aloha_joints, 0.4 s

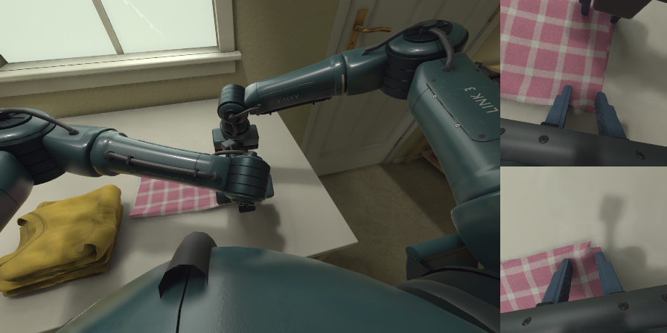R joints 99 22 -113 95 -95 67 78, 499 -74 816, 20 -2 -98, -7 -100 0, 33. L joints 86 3 -101 113 56 -89 109, 370 -64 820, 46 -4 -89, -8 -100 0, 33. Torso joints 303. Base. Head -14 48. Camera 105 -19 1229, 64 -16 -75, -24 -97 0
[1.510, 0.060, -1.770, 1.974, 0.971, -1.552, 1.897, 0.30, 1.736, 0.390, -1.972, 1.662, -1.652, 1.175, 1.364, 0.30, 0.303, 0.000, 0.000, 0.000, -0.241, 0.846]

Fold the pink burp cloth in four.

[1.504, 0.060, -1.775, 1.965, 0.966, -1.544, 1.891, 0.30, 1.730, 0.388, -1.976, 1.657, -1.656, 1.171, 1.362, 0.30, 0.303, 0.000, 0.000, 0.000, -0.240, 0.846]
